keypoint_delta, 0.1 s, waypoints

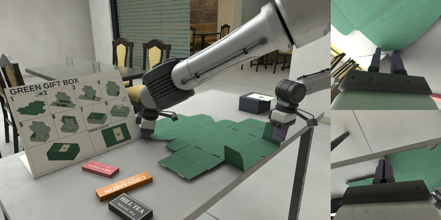R 401 420 862, -12 99 -1, -74 -9 -67, 2. L -93 435 959, -22 91 35, -3 35 -93, 26. Base. Camera 458, -1 33 94, 100 3 0

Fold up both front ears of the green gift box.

R500500488501501503495500497 L504504501502499506500501498 B500500500
